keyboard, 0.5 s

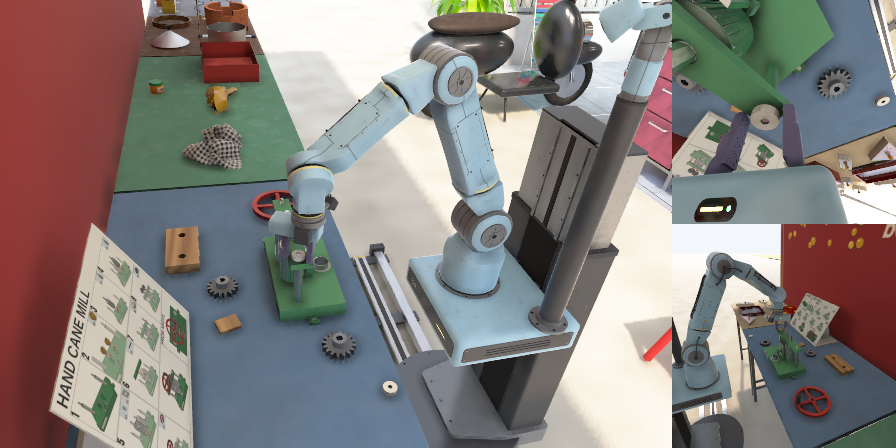R -26 685 875, -1 100 0, 96 1 -28, 41. Base. Camera 1650, 3 57 82, 100 -5 0

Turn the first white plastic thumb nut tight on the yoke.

> a4 w16 i1 q52
